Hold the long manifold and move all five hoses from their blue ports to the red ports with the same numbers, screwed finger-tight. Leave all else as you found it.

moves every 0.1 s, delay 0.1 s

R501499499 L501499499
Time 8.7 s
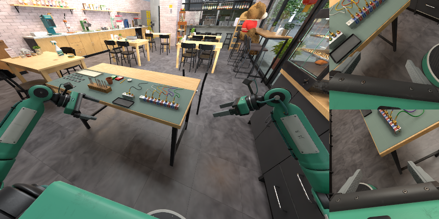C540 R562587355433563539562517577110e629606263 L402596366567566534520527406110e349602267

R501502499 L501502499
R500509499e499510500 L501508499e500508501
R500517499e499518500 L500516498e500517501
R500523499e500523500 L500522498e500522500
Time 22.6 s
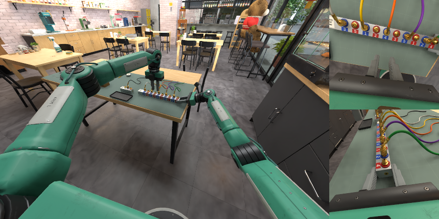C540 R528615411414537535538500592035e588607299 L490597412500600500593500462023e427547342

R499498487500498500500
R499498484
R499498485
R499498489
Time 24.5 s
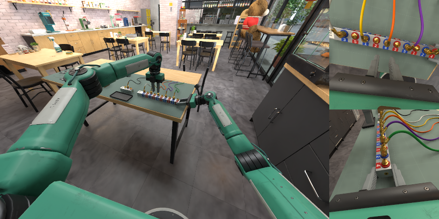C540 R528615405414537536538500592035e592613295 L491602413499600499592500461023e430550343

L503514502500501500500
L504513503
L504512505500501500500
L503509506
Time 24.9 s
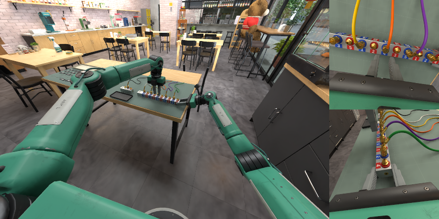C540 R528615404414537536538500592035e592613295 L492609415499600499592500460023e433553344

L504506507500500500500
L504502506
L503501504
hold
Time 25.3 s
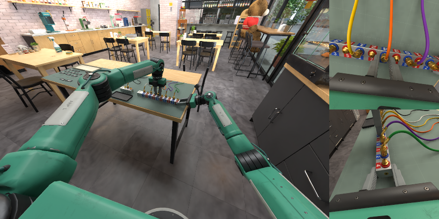C540 R528615404414537536538500592035e592613295 L494612419500600498592500460023e438555345

L500499500
hold
hold
L501498498500500500476
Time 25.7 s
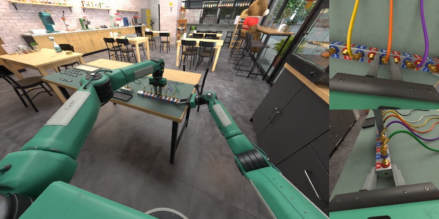C540 R528615404414537536538500592035e592613295 L494612419500600498592500460023e438555345

L500498499
hold
L500498499500496500500
L500498499501477500500
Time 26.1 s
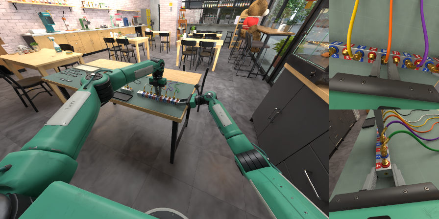C540 R528615404414537536538500592035e592613295 L494612419500600498592500461015e438555345

L500498499501456501500
L500498498500446501500
L500498498500452500510e507496501
L500498498500491500503
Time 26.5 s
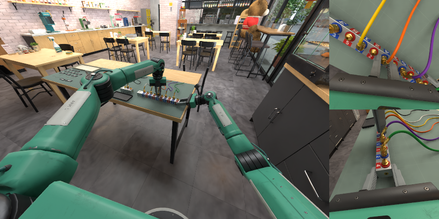C540 R528615404414537536538500592035e592613295 L494612419500600498597501523017e438554345

L500497498500532500500
L501499498500552500500
L501499499500555500500
L500499499500556500500
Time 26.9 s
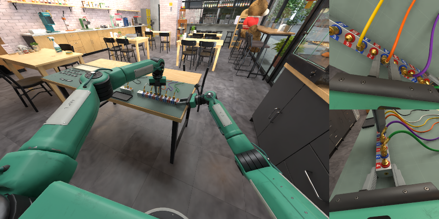C540 R528615404414537536538500592035e592613295 L494611419499600498597500477018e438554345

L500499498500555500500
L500499498500556500500
L500498498500548499482
L500498498500509499500
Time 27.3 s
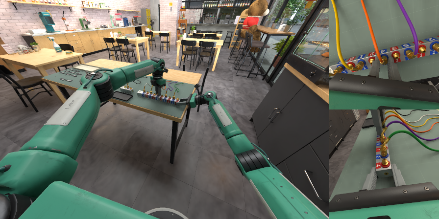C540 R528615404414537536538500592035e592613295 L494611419499600498550499413018e438554345

L500498498500468500500
L501498498500448501500
L501498498500444501500
L500498499501444500500
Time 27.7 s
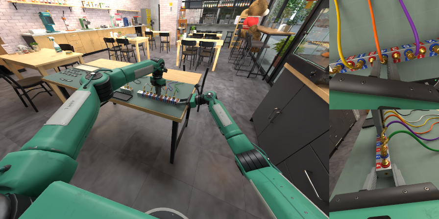C540 R528615404414537536538500592035e592613295 L494611419499600498583499444015e438554345

L500499499501444500500
L500499499500445501500
L500499499500452501510
L500499499501491501503
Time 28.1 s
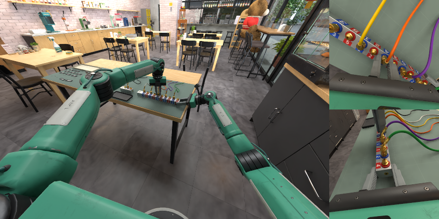C540 R528615405414537535538500592035e592613295 L494611419500600498597501523015e438554345

L500499498500532500500
L500498498500552500500
L500498498500555500500
L500498498500556500500
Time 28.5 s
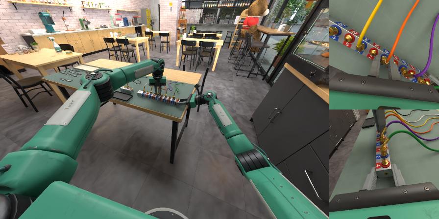C540 R528615404414537536538500592035e592613295 L494611419499600498597500478018e438554345

L501499498500556499500
L500499499500555499500
L500499499500548500482
L500499498500509500500
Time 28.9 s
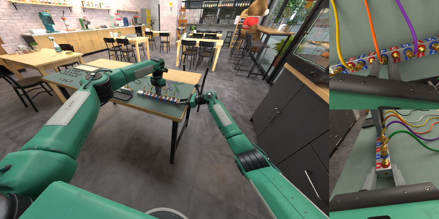C540 R528615404414537536538500592035e592613295 L494611419500600498550499413016e438555345

L501499498500467500500e506498500
L501499498500448500500
L500499498500444501500
L500499498500444501500
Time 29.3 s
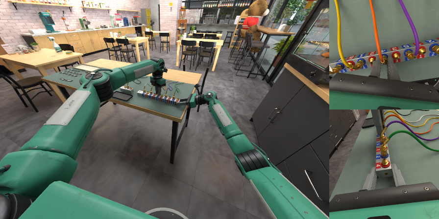C540 R528615405414537536538500592035e592613295 L494611419500600498583499444015e438554345

L500499499500445501500
L500499499501445501500
L500499499501452501510
L500499499500491500503
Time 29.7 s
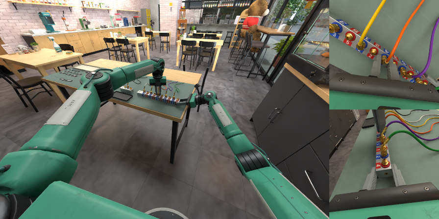C540 R528615405414537536538500592035e592613295 L494611419499600498597501523017e438553345

L500499498500532500500
L500499498500552500500
L500498498500556500500
L501498498500556500500
